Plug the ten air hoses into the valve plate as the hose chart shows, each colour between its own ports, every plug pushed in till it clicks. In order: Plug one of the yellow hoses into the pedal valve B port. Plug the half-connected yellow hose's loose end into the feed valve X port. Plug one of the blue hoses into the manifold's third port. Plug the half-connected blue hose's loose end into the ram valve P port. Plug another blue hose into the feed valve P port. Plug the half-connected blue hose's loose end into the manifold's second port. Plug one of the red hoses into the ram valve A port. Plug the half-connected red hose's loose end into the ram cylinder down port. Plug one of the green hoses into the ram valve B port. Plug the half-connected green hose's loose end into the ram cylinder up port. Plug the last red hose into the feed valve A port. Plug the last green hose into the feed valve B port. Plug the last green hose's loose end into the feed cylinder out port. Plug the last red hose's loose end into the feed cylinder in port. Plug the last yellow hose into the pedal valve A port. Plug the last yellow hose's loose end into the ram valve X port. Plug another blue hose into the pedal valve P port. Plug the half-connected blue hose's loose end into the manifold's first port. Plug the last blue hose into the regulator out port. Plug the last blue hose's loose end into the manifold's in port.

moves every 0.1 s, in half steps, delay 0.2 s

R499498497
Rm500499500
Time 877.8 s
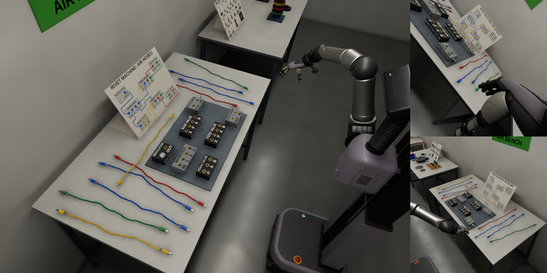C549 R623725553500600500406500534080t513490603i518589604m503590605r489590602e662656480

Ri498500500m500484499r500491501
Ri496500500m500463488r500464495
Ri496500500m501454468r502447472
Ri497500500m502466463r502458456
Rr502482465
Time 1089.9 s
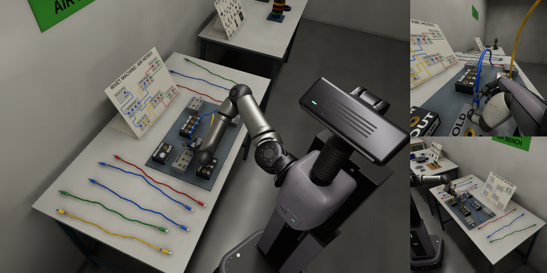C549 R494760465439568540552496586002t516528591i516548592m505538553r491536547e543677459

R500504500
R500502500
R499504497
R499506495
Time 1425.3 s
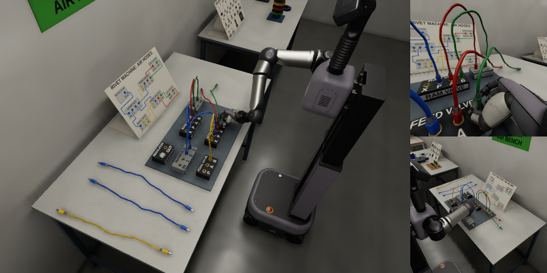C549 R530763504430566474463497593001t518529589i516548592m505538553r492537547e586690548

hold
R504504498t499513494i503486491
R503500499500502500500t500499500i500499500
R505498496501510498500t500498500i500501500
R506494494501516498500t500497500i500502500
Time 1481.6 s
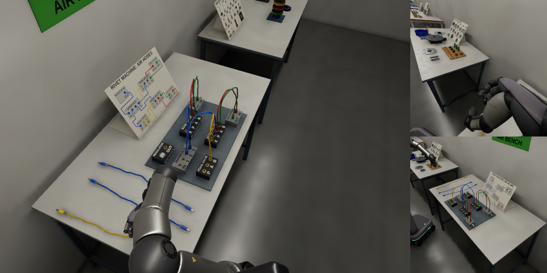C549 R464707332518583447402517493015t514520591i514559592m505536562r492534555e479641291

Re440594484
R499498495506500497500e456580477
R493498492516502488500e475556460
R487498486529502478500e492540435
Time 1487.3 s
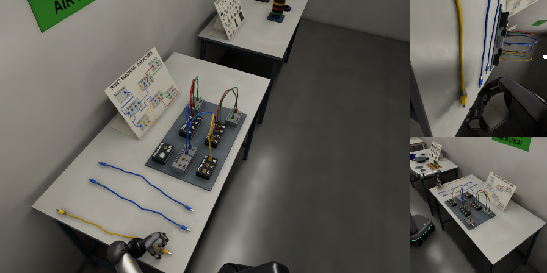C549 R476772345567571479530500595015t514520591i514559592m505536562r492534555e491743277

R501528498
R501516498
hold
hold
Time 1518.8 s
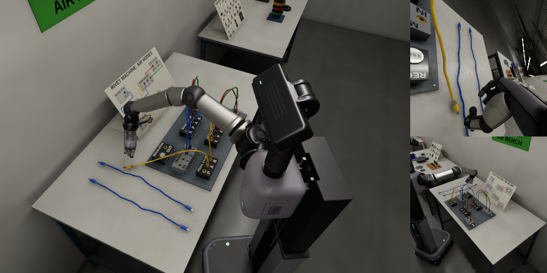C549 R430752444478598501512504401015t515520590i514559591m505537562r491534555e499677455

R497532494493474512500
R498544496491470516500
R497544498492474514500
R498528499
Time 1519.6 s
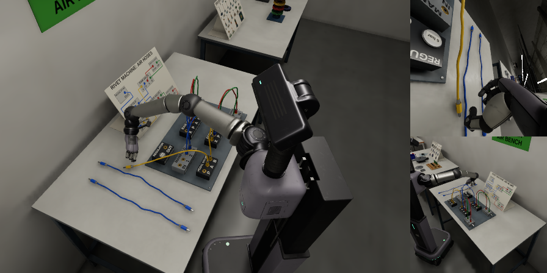C549 R429760444471595491529500404015t515520590i514559591m505537562r491534555e496686453

R497500494499508506500
R490502490496518514500
R483504485496528523500
R480504483497532526500
R481504484497532526500
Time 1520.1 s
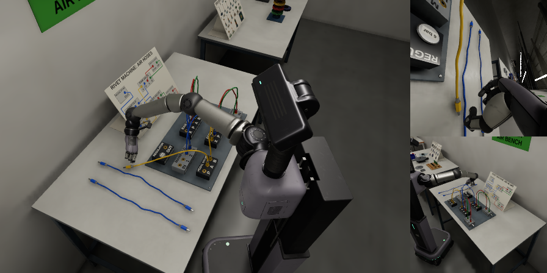C549 R426760442462592493519500402015t515520590i514559591m505537562r491534555e499684456

R485502486497526521500
R490500490497518512500
hold
hold
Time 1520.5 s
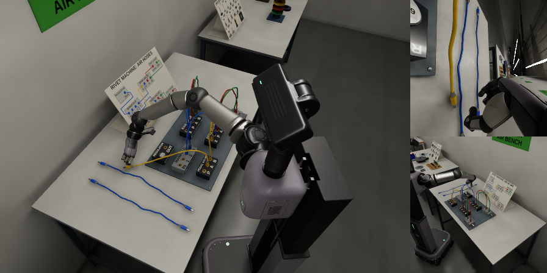C549 R423761441452588498506500400015t515520590i514559591m505537562r491534555e503682460

hold
hold
R501520498501500503500
R501542498
R501558498500502504500
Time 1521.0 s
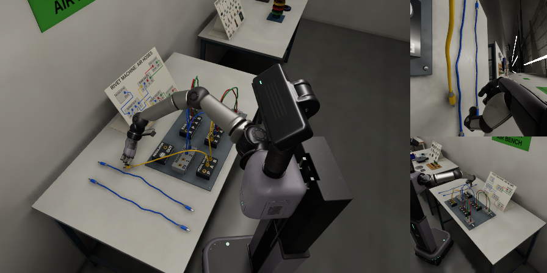C549 R423762440451587498504500400015t515520590i514559591m505537562r491534555e503683460

R499558497
R501552498
R501544498
R502536497
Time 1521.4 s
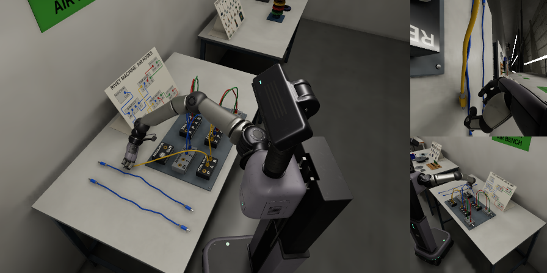C549 R423771440450587498503500400015t515520590i514559591m505537562r491534555e501689459

R501526498
R501516498
hold
hold
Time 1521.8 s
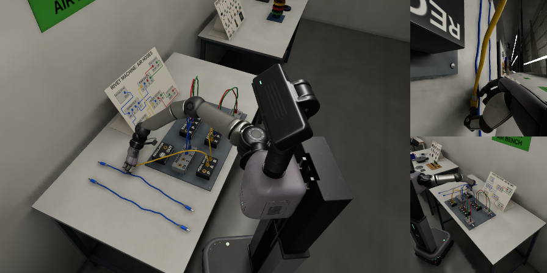C549 R423776440450587498503500400015t515520590i514559591m505537562r491534555e500693458

hold
Rt500504500i500496500
Rt500505500
Ri501496500
Ri501496500
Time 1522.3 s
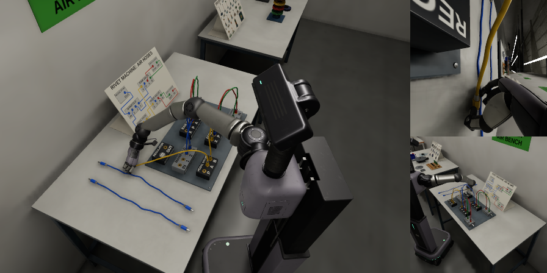C549 R423777440450586498503500400011t515522590i514556591m505537562r491534555e500694457

Rt500502500i500496500
Rt500502500i500496500
Rt500502500i500496500
R499498497t500501500
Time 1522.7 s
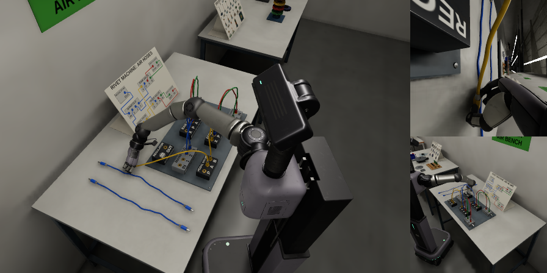C549 R423777440450586498503500400006t515525590i515552591m505536562r491534555e500694457

Rt501509495i502491495m500500499r500500499
Rt502519489i504483488m500500497r500500498
Rt504525482i506478481r500500497
Rt503524484i505478482m500500497
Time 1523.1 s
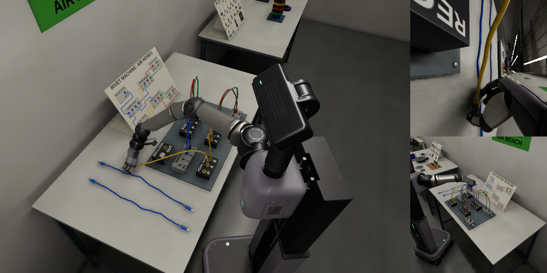C549 R422777440450586498503500400003t515527590i515550591m505537561r491534554e500694457

Rt503519490i504483489m500500498r500500498
Rt501515493i502487493m500500498r500500498
Ri503487492m500500498r500500498
Rt501517489i503485490m500500498r500500498
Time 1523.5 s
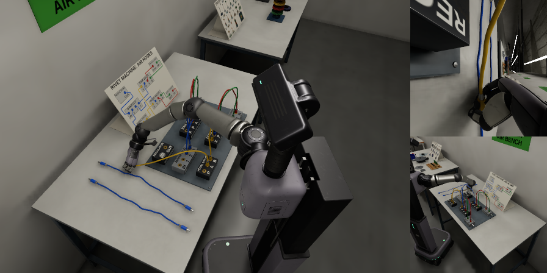C549 R422777440450586498503500400000t517534589i517542589m505537555r492534551e500694457

Rr500501498
Rt501518488i503484489m500500499r500501498
Rt502519487i504483487r500501498
Rt502520486i504482486
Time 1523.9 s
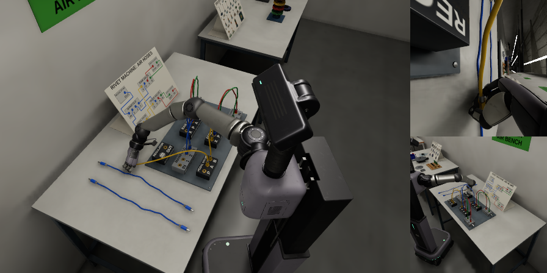C549 R422777440450586498503500400000t517534590i516542590m505538552r491534549e500694457

Rt502521484i504482484r500501499
Rt503522483i505481483
Rt502521485i504482485
Rt500510493i502493493m500500502r500500502
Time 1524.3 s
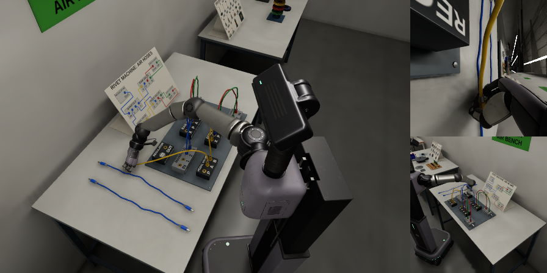C549 R422777440450586498503500400000t516535590i516541591m505538552r491536547e500694457

Rt498492500i499512500m500499506r500499504
Rt497482500i497523501m500498508r500500506
Rt497479502i497522502m500499509r500499505
Rt497483499m500500507r500499504
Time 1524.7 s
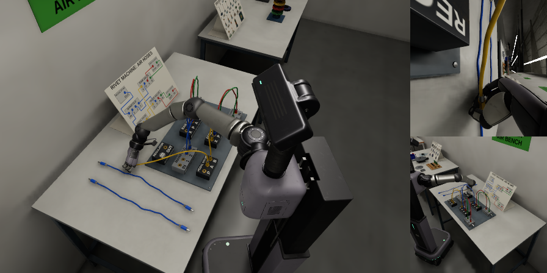C549 R422777440450586498503500400004t515527591i515552591m505536557r492535551e500694457

Rm500501503
Rt500498499
Rm500500499
hold
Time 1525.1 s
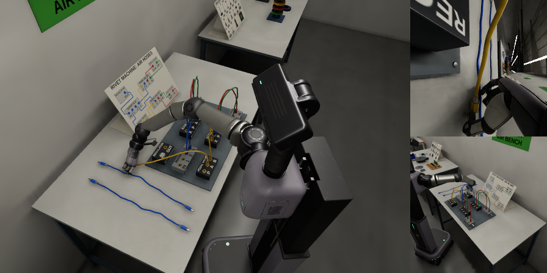C549 R422777440450586498503500400027t513512590i513565592m505537563r492534555e500694457

hold
Rt500501500
R503492499
R504474498
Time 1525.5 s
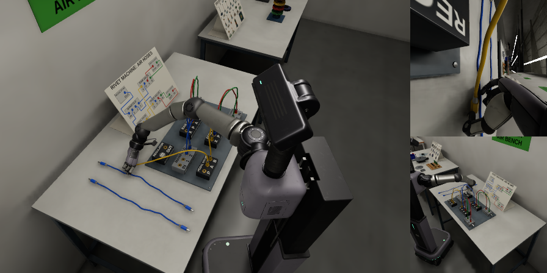C549 R422777440450586498503500400026t513513590i513566592m505536562r492534555e500694457

R503454499
R501440498
R501436498
R502436497
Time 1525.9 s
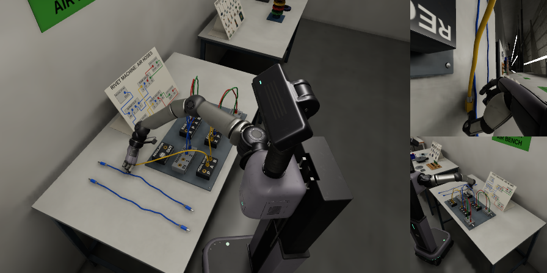C549 R422771440450586498503500400025t513513590i513566592m505536562r492534555e501690459

R503442499
R503460499
hold
hold
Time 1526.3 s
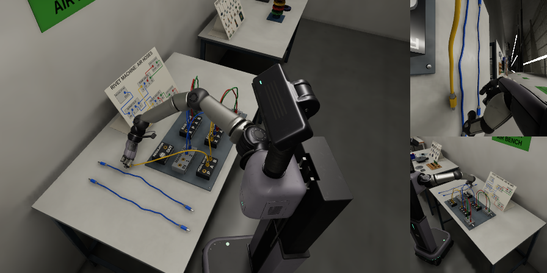C549 R423762440450586498503500400025t513513590i513566592m505536562r492534555e504683461

hold
R502520501500504500500
R502540504500506500500
R503556506500510500500
R500556507501508498500
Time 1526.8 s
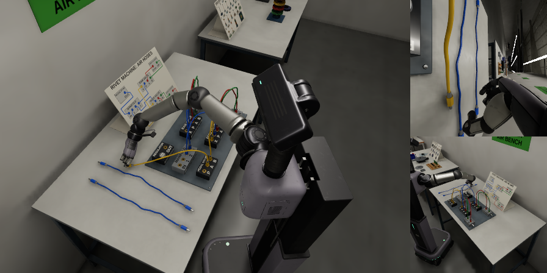C549 R423764441450587499502500400025t513513590i513566592m505536562r492534555e503685461

R501550505501506498500
R502544501
R503534499
R501526498
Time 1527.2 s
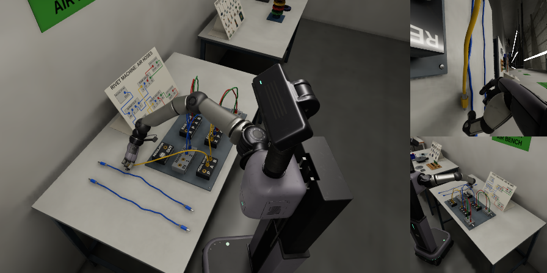C549 R423773442451587501498500400025t513513590i513566592m505536562r492534555e502690459

R501514498
hold
hold
hold
